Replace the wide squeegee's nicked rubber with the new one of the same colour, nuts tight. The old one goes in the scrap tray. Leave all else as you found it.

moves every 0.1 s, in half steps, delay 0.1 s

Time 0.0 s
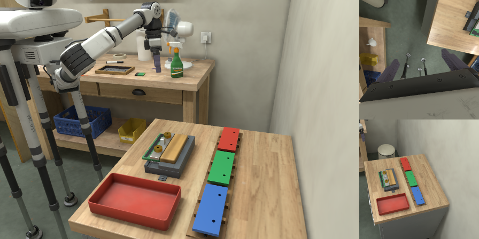C528 R475577519506600495514495401110e415551460

hold
B504502500
B514506500
B528512500
B541519500
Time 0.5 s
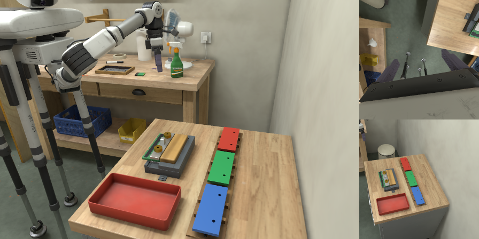C528 R478577519506600495514495401110e417551460

B551524500
B557526500
B559526500
B557525500
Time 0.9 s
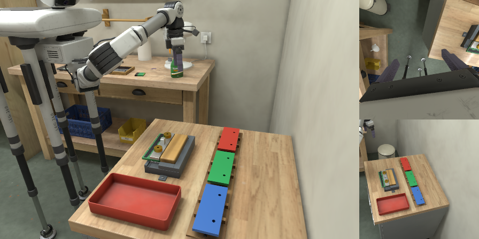C528 R501577521506600495514495401110e437551462

B550522500
B539518500
B526512500
B512506500
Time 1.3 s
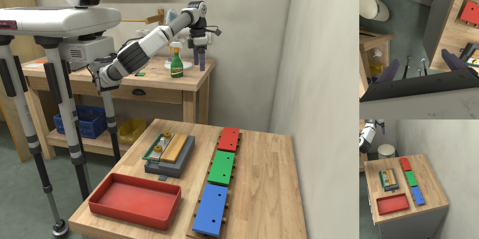C528 R522578523506600495514495401110e460551464

hold
hold
hold
hold
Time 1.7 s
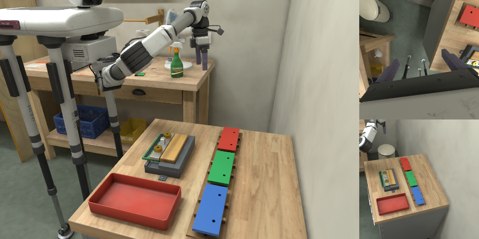C528 R523577523506600495514495401110e463551464

hold
hold
R491504475499520494496
R482510449501542487489
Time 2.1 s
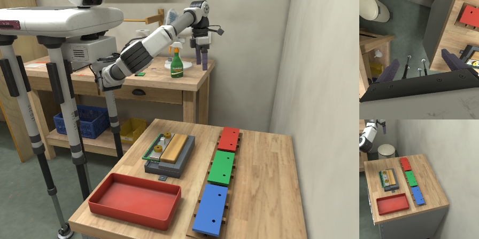C528 R523577523506600495514495401110e463551464

R473516418504566479500
R466518403507580475481
R464522394508588473500
R461522393508588474487e378516458
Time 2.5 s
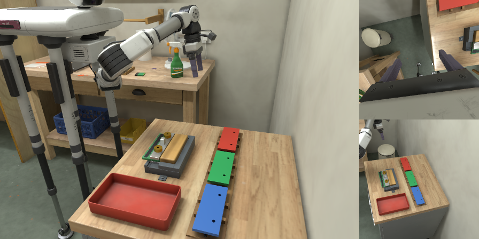C528 R517581506518598492466499406091e447552455

R461522393511588475500e384522466
R461524393512588477493e388524475
R460526391512588477500
R459526391513586479492
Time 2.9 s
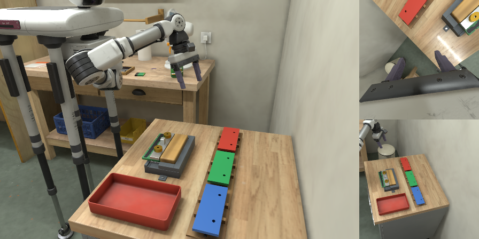C528 R510586485528595485419515443077e423556448

R459526391514586483500
R458528394518586486493
R458530394523584488500
R455532398526584491493
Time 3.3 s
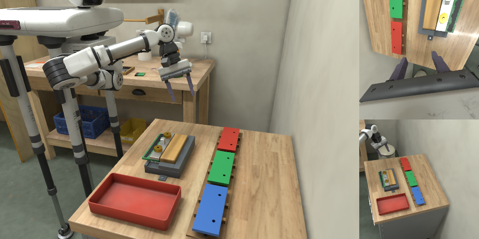C528 R501591463528593478404529500062e404559447

R455534398530584498500e460520503
R454536402532584503493e474518501
R455538404533584510500
R454536407532584512494
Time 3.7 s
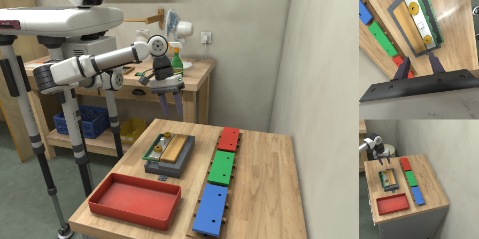C528 R491598443518597484423524559048e394563448

R457532408528580514500
R459530413524576514500
R468526433516560512500
R477518453509542511500
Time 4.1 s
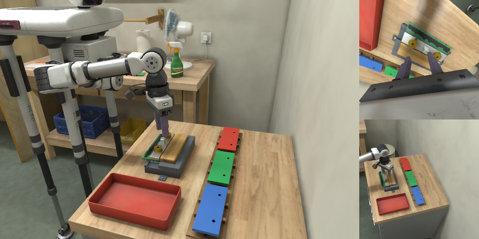C528 R483605425504600498465504593042e394564448

R488508477503522507500
R496502491501508502497
hold
hold
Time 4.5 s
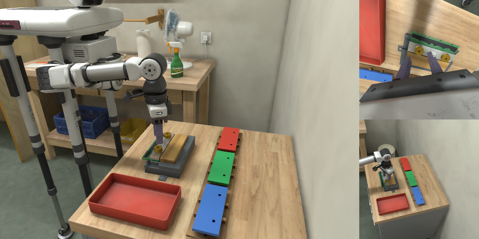C528 R480606421500600500478500598041e396563447

hold
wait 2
R500514500500506500500
R498530501500510500500
R498540501501514502500
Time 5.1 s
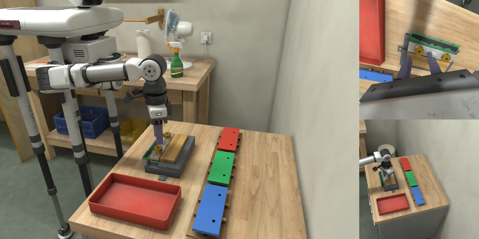C528 R480608421500600500480500598039e396564447

R498540501501514502500e496520495
R498536501500514500500e496520495
R498530501498512501500e492518497
R498516501e497506499
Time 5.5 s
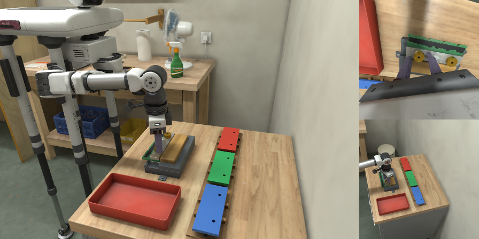C528 R480616421500600500489500599039e395567446

R500506500500502500500
hold
R500500500500500500478
hold
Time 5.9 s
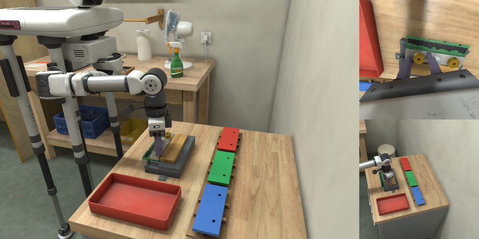C528 R480617421500600500491500600039e394568446

hold
hold
hold
hold
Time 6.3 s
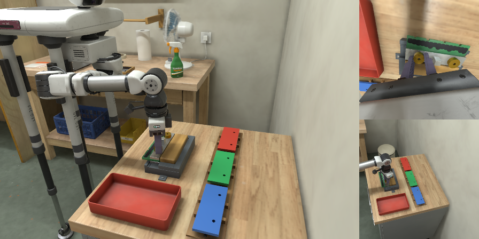C528 R480617421499600500491500600025e394568446

hold
R500500500500500500490
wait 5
R500500500500452500500
R500500500500402500500
R500500500499374498500
R502500499499372498500
